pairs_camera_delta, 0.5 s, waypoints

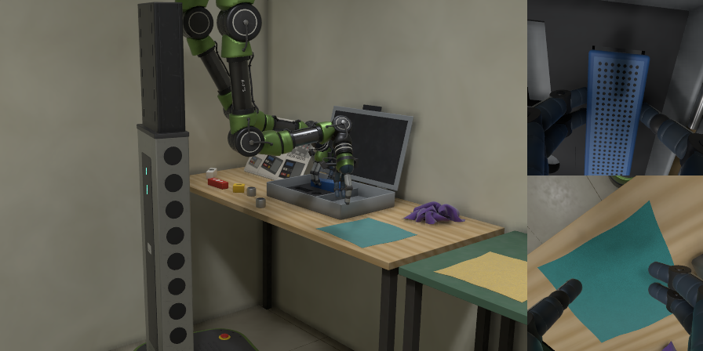R 276 73 2258, 0 97 23, -16 -23 96, 66, tips 0 -42 145, 12 41 147, -12 41 147. L 259 24 2837, 0 97 23, 79 -14 60, 44, tips 0 29 144, 12 -32 146, -12 -32 146. Base. Camera 712, 0 -97 -23

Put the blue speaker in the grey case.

R: position x=+0 y=+0 z=+0 rotation rx=+0.0 ry=+0.0 rz=-0.1 grip=+1 thumb thumb_x=+0 thumb_y=+0 thumb_z=+0 index index_x=+0 index_y=+0 index_z=+0 middle middle_x=+0 middle_y=+0 middle_z=+0 | L: position x=+0 y=+6 z=+0 rotation rx=+0.0 ry=-0.2 rz=+0.0 grip=-15 thumb thumb_x=+0 thumb_y=-25 thumb_z=-9 index index_x=+0 index_y=+24 index_z=-7 middle middle_x=+0 middle_y=+24 middle_z=-7 | base forward=+0 left=+0 turn_left=+0.0
